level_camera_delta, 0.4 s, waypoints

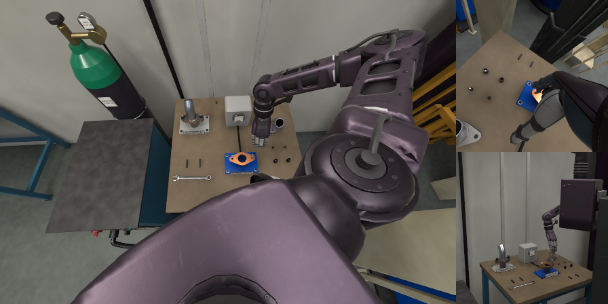R 138 571 335, 12 94 33, -7 34 -94, 81, tips 12 -10 103, 18 88 105, 3 89 106, -10 90 102, -23 85 87. Base. Head -32 66. Camera 735, 0 91 41, 100 0 0

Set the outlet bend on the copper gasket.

R574514565535514483500t500500501i500502500m500500500r500499500l499503498 B500500500 E501500
